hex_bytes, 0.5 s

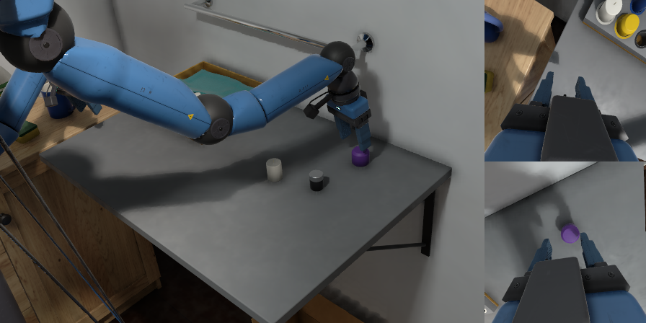R 174 778 1178, 17 98 11, 54 0 -84, 58. L -513 754 1424, 18 93 33, 88 0 -48, 46. Base. Camera 846, -7 57 82, 99 12 0

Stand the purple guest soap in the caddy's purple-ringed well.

82C86A82C80880F82E61780080080080080080083E800800800
